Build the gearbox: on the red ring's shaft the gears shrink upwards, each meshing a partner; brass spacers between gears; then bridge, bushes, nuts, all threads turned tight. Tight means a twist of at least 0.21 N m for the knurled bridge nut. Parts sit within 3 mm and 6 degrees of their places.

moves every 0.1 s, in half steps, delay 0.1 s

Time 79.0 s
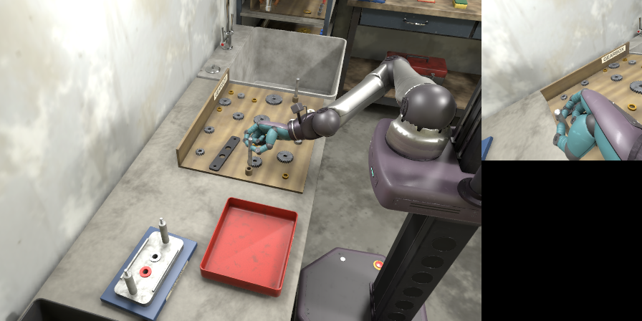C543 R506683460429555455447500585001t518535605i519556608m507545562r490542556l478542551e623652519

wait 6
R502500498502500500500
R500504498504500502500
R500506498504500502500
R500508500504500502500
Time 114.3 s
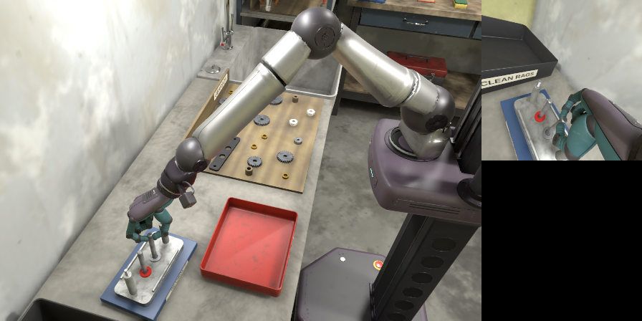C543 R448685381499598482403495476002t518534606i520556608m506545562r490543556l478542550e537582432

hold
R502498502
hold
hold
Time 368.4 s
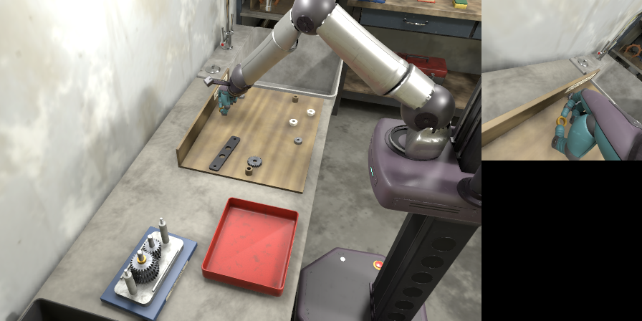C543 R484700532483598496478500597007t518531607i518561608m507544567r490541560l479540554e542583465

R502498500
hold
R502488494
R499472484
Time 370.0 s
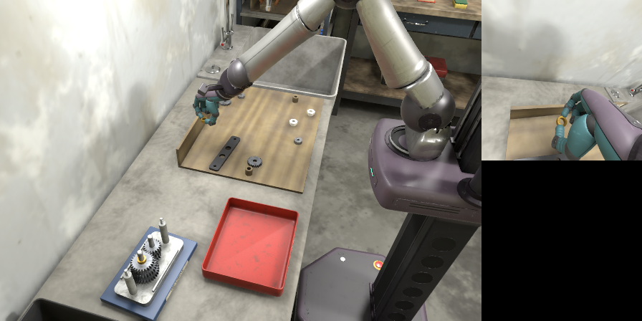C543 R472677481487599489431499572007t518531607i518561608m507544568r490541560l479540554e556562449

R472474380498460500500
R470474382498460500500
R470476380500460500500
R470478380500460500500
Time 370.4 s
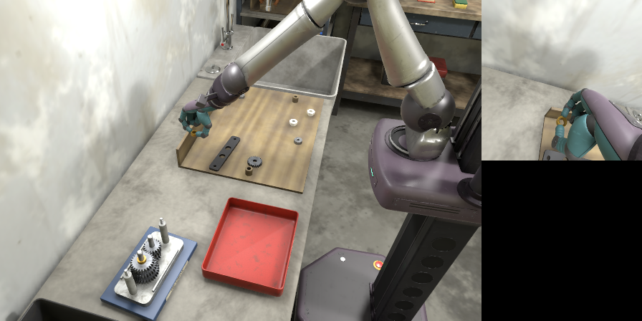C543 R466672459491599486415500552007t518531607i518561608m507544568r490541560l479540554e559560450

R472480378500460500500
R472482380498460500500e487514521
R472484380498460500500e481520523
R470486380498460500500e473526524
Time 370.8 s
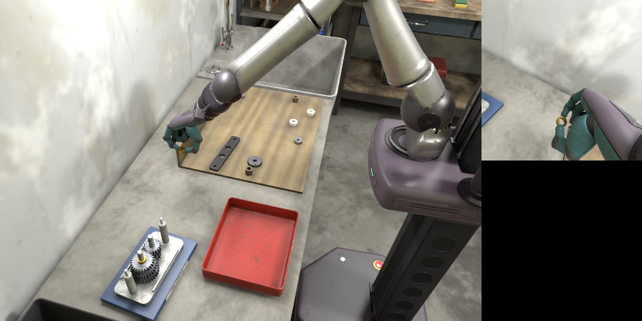C543 R461669436495599484404500529007t518531607i518561608m507544568r490541560l479540554e557562452

R470488378498460502500e467534520
R470490378500460502500e461540517
R472494378500460500500
R470496378498460500500t499500499i501496498l500500501
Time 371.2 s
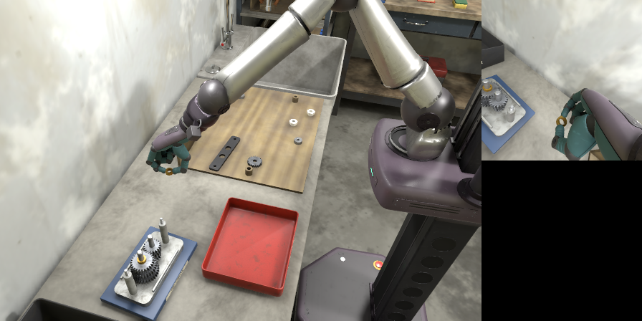C543 R455668414499599483400500504007t518531607i518561608m507544568r490541560l479540554e551568455

R472502384498462500500
R475506391498464502500
R478514405500470502500
R483520421500480500500
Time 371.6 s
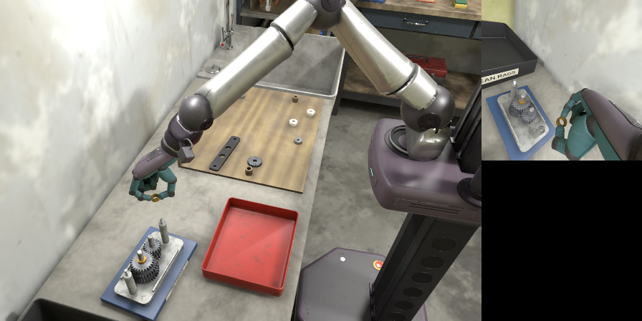C543 R450669393503599483402500481008t517530606i518561608m507544568r490541560l478541555e541579454

R488526441498488500500
R494530462
R497524480
hold
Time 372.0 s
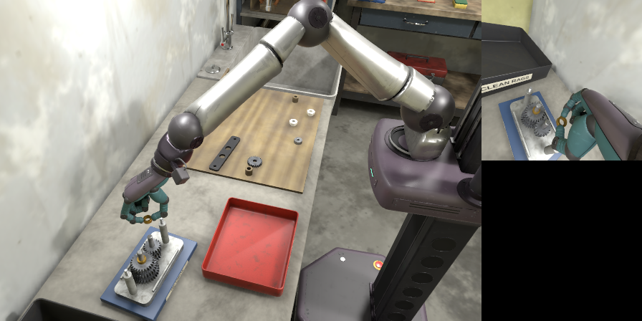C543 R448674385505598483403500476008t517530606i518561608m507544568r490541560l478541555e537585449

R502502500
hold
hold
R502498502
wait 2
R502498504
hold
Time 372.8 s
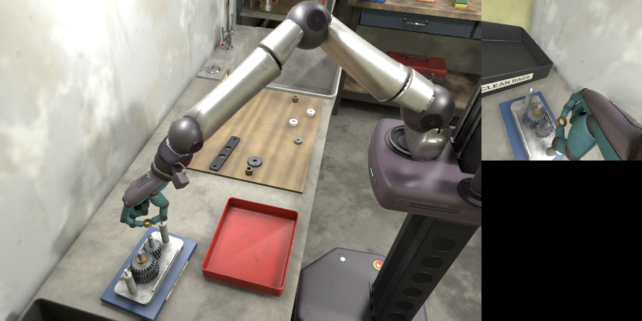C543 R448675384504598483403500476008t517530606i518561608m507544568r490541560l478541555e537585449

hold
hold
R505504488
R508510475
R508516475
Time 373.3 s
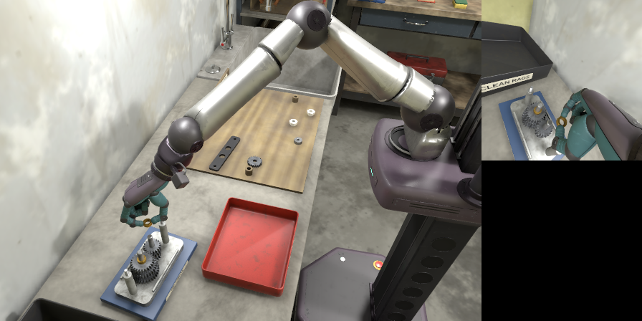C543 R448676383504598483403500476008t517530606i518561608m507544568r490541560l478541555e536585447

R505520490e491514493
R504520500
R502518502500500500500
R502514502
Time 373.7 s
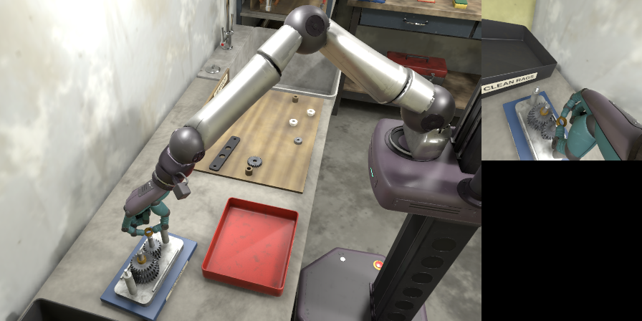C543 R449680381504598483403500476008t517530606i518561608m507544568r490541560l478541555e535587446

R502512500
R502512502
R504512502
R504518504
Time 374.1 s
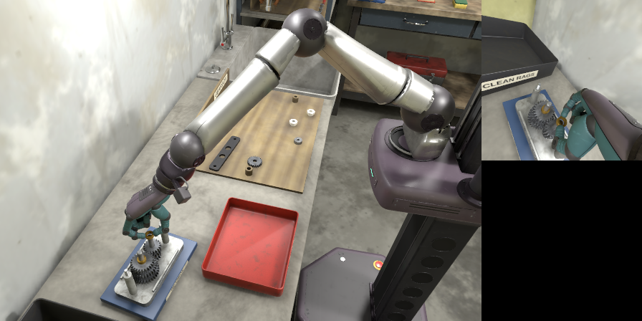C543 R448682381504598483403500476008t517530606i518561608m507544568r490541560l478541555e534588445

R504524502
R502528502
R502526500
R502520502
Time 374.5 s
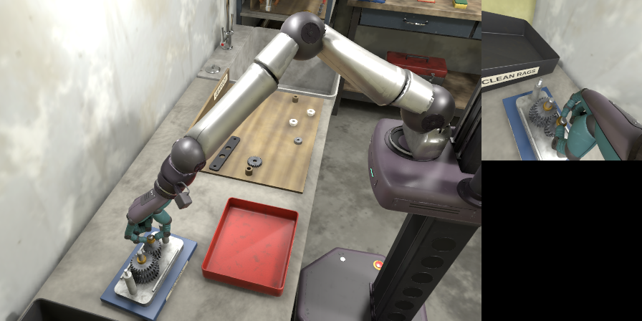C543 R449687381504598483403500476008t517530606i518561608m507544568r490541560l478541555e533590444

R504516502
R504510502
R504508502
hold
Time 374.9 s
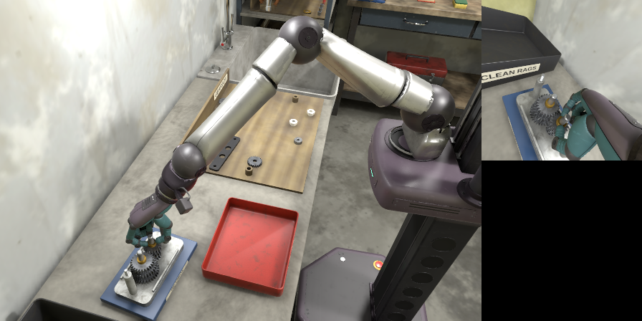C543 R449690381504598483403500476008t517530606i518561608m507544568r490541560l478541555e533591443

R502500502
hold
hold
Ri500498499
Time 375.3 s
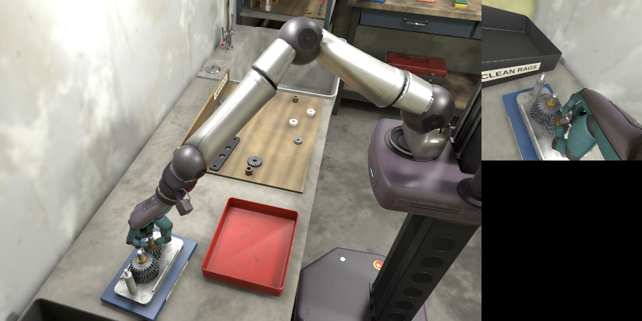C543 R449690381504598483403500476008t517530606i518561608m507544568r490541560l478541555e532591443

R502496502t501500500i500499500
Rt500498500i500502500
R502494502t500495501i500504500
R502482502t499490501i499512499m500500502r500500501l500500501
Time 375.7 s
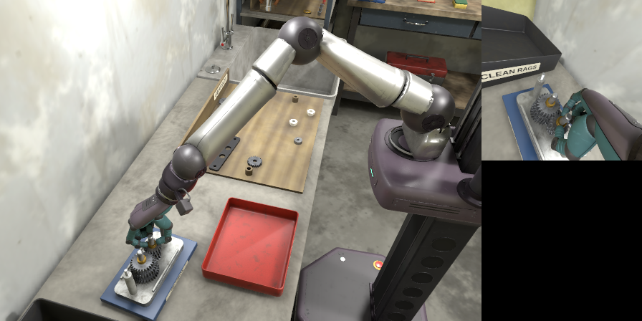C543 R449690381504598483403500476011t518528607i518563608m507544568r490541560l478541555e533591443

R502466502t498488502i498517500m500499504r500500502l500500502
R502446502t498490501i498512501m500499505
R506430504t499495500r500500502l500500502
R520424523m500500502r500500502
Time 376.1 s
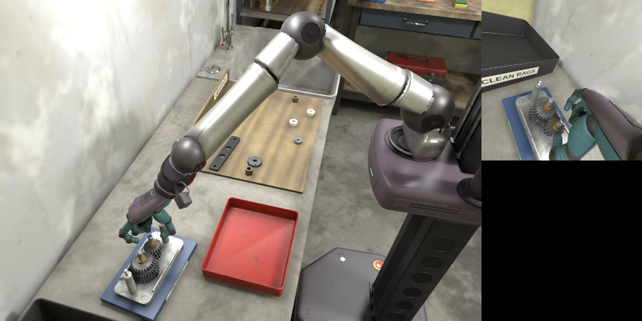C543 R449682381504598483403500476031t516515608i516579609m507543573r490541563l478540557e535587445

R537430550500498500500r500500502e540452556
R555448579500496500500m500500501r500500502e549450573
R568468594l501499501e553454583
R575486601500494500500r500499501e558460584
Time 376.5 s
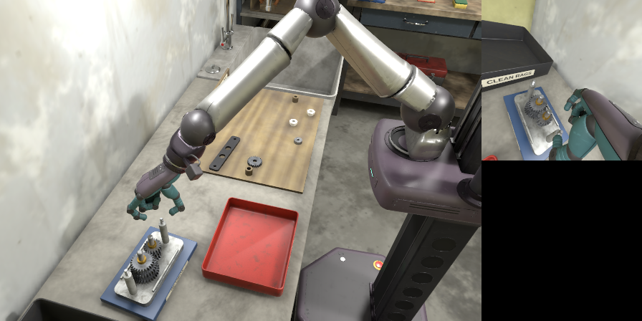C543 R457672393504599483403500475031t516515608i516579609m507543574r490541565l478540558e543577456

R577498603e560470586
R575506605500494500500l501499501e560480586
R575508605500494498500
R575512605500494498500
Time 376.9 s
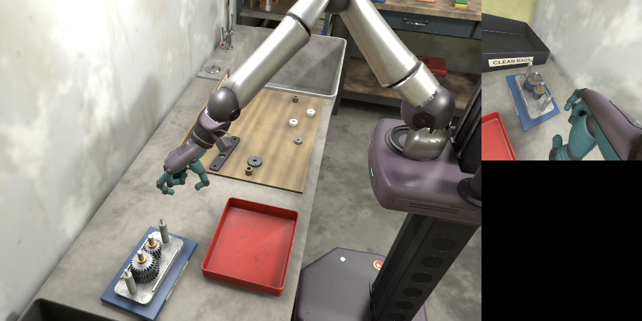C543 R470673412504599484404500472031t516515608i516579609m507543574r490540566l479539559e555572472

R575514605
R575518603500496500500
R575522603500494500500
R575526601e579540601
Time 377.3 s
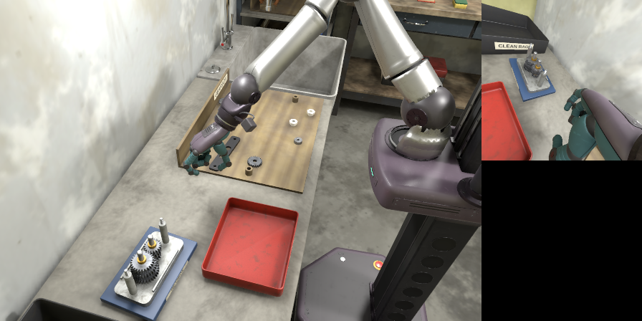C543 R484676431505599484405500469031t516515608i516579609m507543574r490540566l479539560e567573487

R573528601500494500500e585548601
R573532601
R573536599500496498500
R572540597500496498500
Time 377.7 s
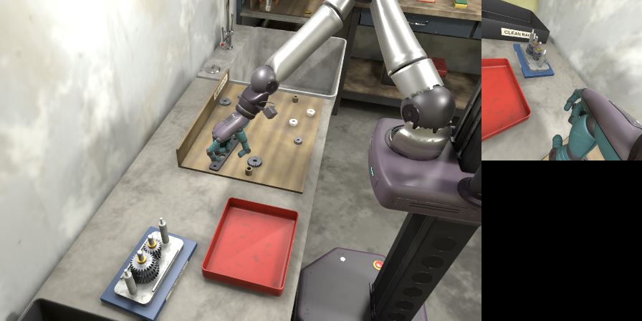C543 R497682450505599484406500466031t516515608i516579609m507543574r490540566l479539560e583581504

R568546594500494500500
R564550588
R555554577500496500500
R544556559
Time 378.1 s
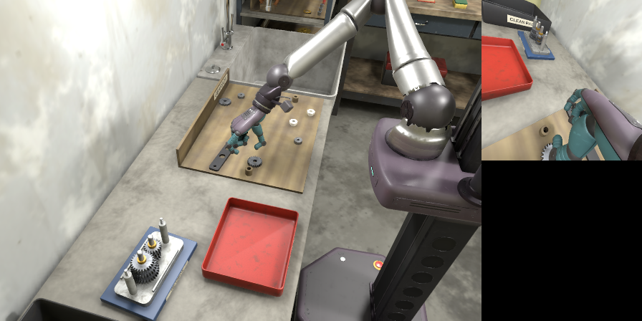C543 R508691466506599484407499464031t516515608i516579609m507543574r490540566l479539560e600594515

R533556544e540562527
R522548527e519548517
R513540515e509534511
R506526506e498516504
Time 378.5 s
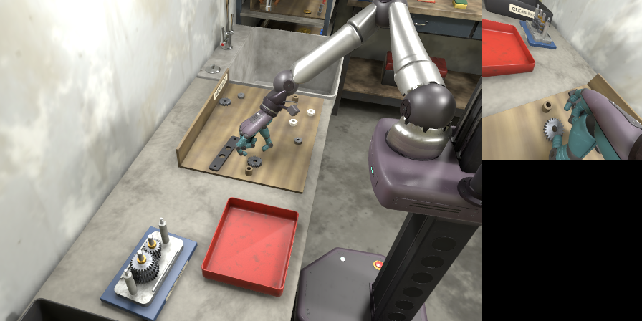C543 R513700472506598484407500463031t516515608i516579609m507543574r490540566l479539560e605604519

Re494506500
hold
R502498498
hold
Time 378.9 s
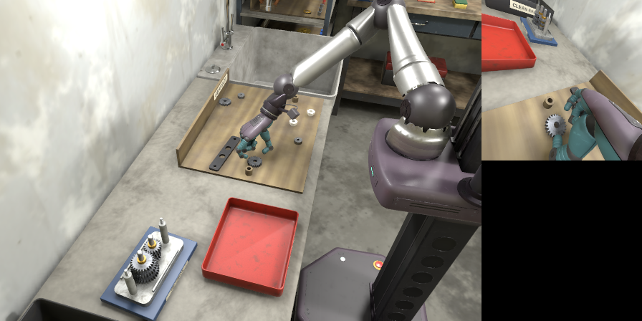C543 R513702473506599484407500463031t516515608i516579609m507543574r490540566l479539560e604604520

hold
hold
R502498496
hold
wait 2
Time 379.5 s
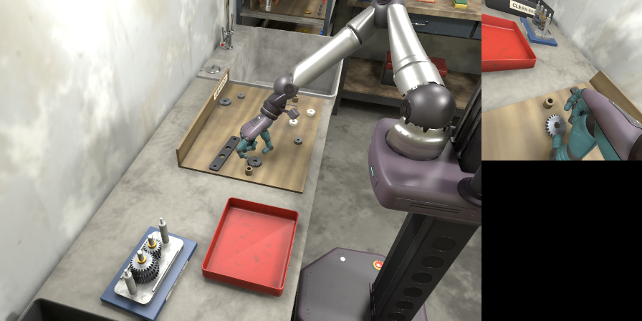C543 R513701472506599484407500463031t516515608i516579609m507543574r490540566l479539560e604604519

R502504498
R502512498
R502524498
R502532498
R500530498
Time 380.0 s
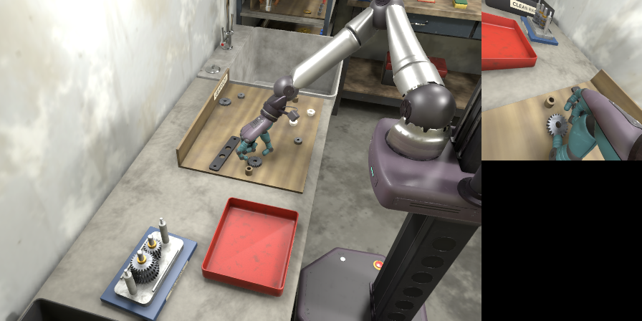C543 R513704472506599484407500463031t516515608i516579609m507543574r490540566l479539560e603606520

R500524498
R502516498
R502512500
R502506500
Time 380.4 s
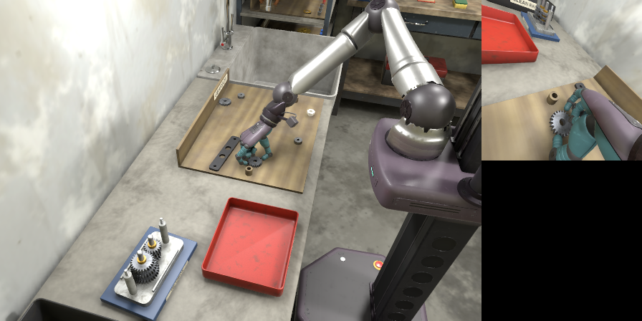C543 R513709472506599484407500463031t516515608i516579609m507543574r490540566l479539560e601608520

hold
hold
Rt500505499i500496499
hold
Ri501496499
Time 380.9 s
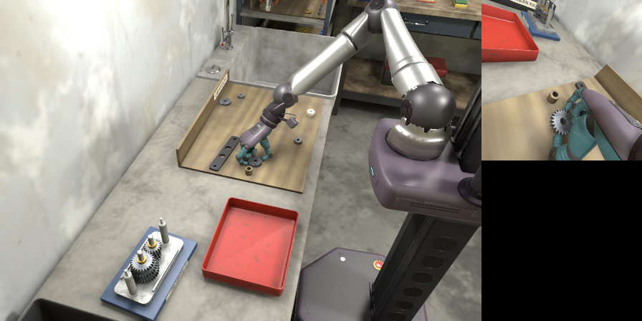C543 R513709472506599484407500463027t516518607i516576608m507543574r490540566l479539560e601608520

R502500498t501504500i501495500
Rt500501500i500498500
Rt500501500i500498499
Rt500504499i501496498m500500497r500500497l500500498
Rl501500497
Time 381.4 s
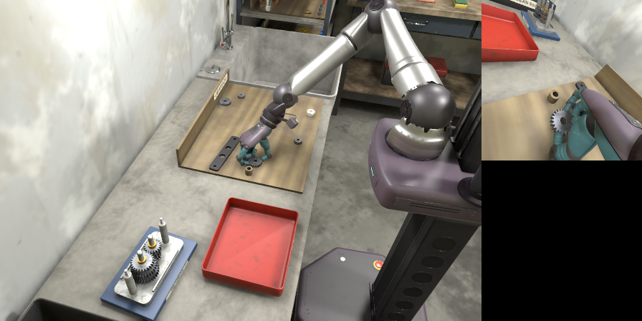C543 R513709472506599484407500463025t516519606i516574608m507543574r490540566l479539560e601608520

R502496498t500505499i500495499m500500497r500500497
R502488498m500500497r500500497l501501497
R500478498m500500497r500500497
R502470498m500500497r500500497l500500498
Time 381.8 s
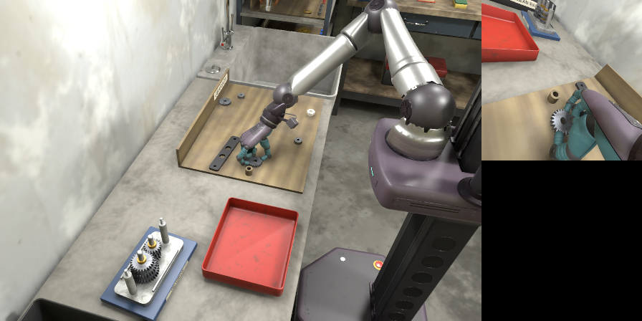C543 R513708472506599484407500463024t516520606i516573608m507543569r490540562l479539555e601607520

R502462500m500500497r500501497l500500498
R502456500
R502460500m500500497r500501498l500501498
R502476498
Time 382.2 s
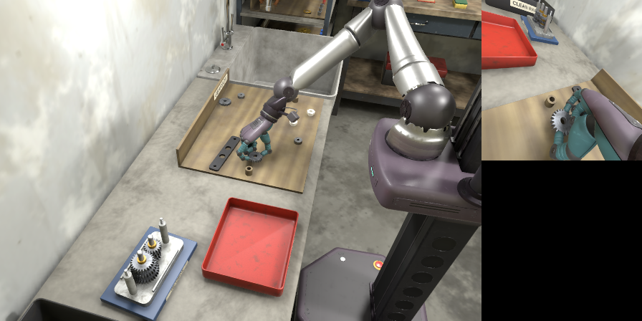C543 R513702472506599484407500463023t516520606i516573608m507543566r490541558l479540553e604603519

hold
Rt501504499m500501499r500501499l500501499
hold
hold
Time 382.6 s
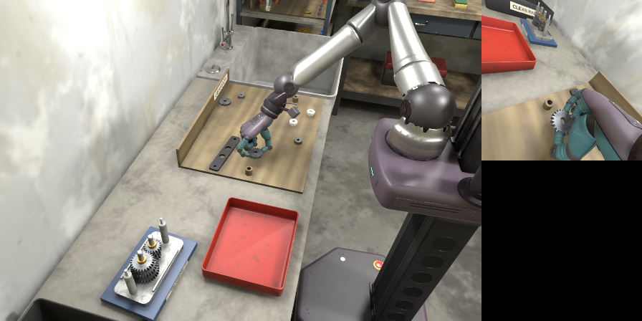C543 R513700472506599484407500463024t516520606i516573608m507544564r490541557l478541552e604602519

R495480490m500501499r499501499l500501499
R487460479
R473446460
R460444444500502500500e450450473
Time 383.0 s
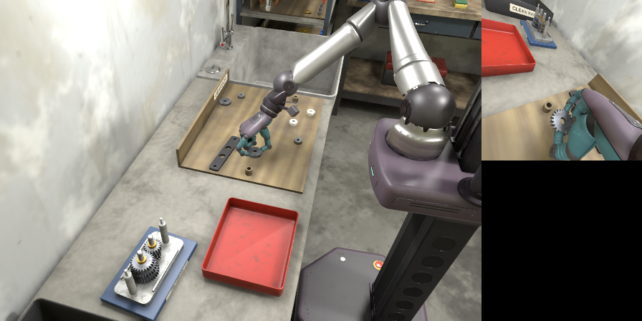C543 R511696470506599484407500463024t517520606i516573608m507545563r490542556l478542551e602598517

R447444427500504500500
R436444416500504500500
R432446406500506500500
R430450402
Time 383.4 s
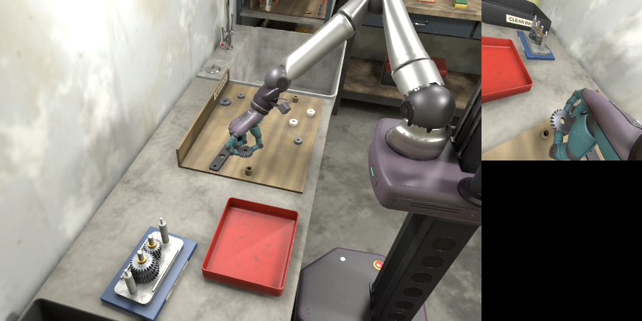C543 R501686457506599484406500465024t517520606i516573608m507545563r490542556l478542551e587586508

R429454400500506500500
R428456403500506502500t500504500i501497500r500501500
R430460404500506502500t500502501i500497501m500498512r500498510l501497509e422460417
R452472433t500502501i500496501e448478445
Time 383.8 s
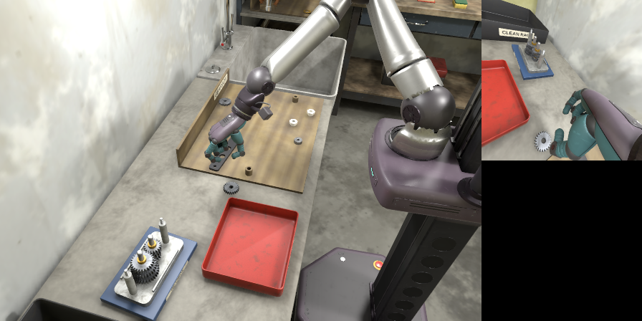C543 R488678439506598484405500469016t517525606i517568607m507545563r490542556l478542551e571576493

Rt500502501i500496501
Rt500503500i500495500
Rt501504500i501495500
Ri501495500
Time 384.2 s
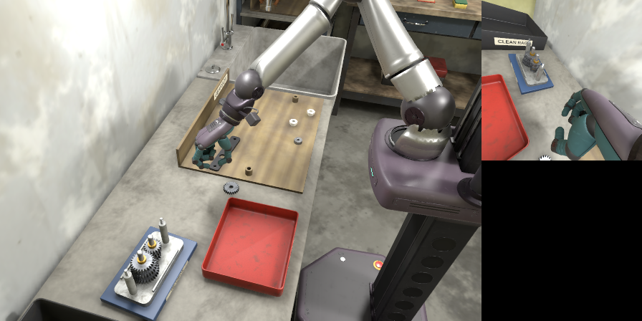C543 R483676433505599484405500470010t517528607i518562608m507543574r490540566l479539560e568574490

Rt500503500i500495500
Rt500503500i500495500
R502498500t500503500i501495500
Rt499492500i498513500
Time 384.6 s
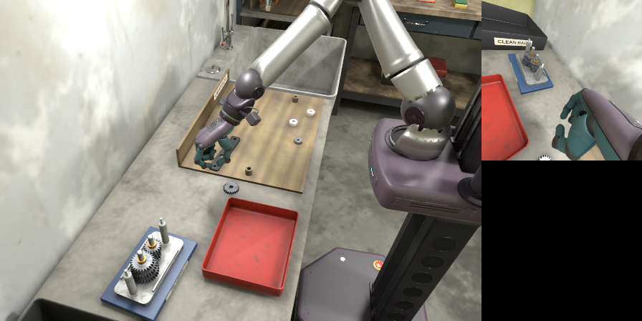C543 R483676433505599484405500470002t518533607i519556608m507543574r490540566l479539560e568574490

Rt497482501i497524500
hold
Rt499490501i499510500
hold
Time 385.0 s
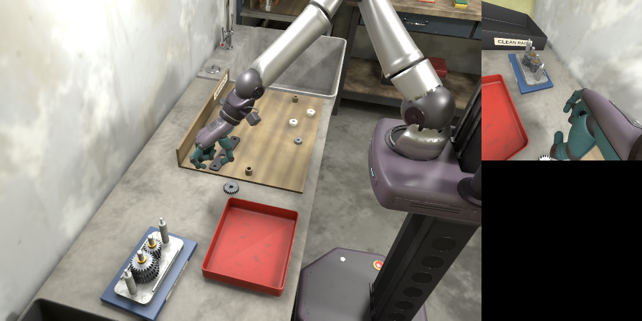C543 R483676433505599484405500470029t515517608i516578608m507543574r490540566l479539560e568574490

hold
hold
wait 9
R509492507500506500500
R513488513500514500500
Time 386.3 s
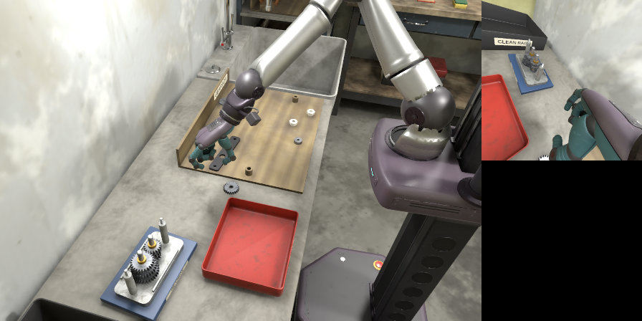C543 R483675433505599483404500470032t516515608i516579608m507543574r490540566l479539560e569574489

R521498519500526500500
R526516522500534500500
R528530524500540500500
R528538526500540500500
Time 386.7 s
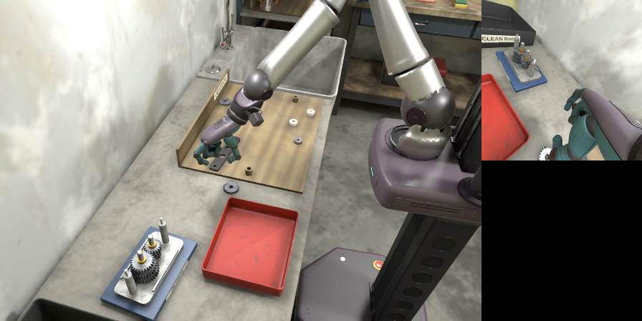C543 R487678437502598483401500489032t516515608i516579608m507543574r490540566l479539560e569562473

R526542528500540500500
R526550532500542500500
R524562534502542500500e444512375
R524572532502540502500e435532396
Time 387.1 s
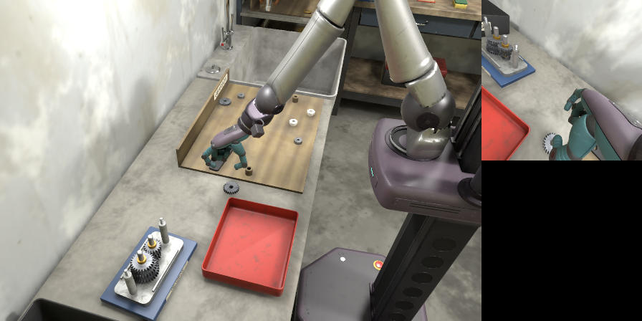C543 R491687442498598481401501515032t516515608i516579608m507543574r490540566l479539560e560558448

R522574529504530502500
R517570521504522500500
R513560513
R509548507
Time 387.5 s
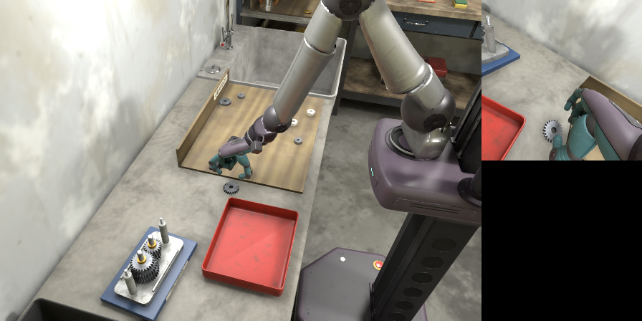C543 R494700445495598483405500530032t516515608i516579608m507543574r490540566l479539560e550566437

R504530504
hold
R502502500
hold
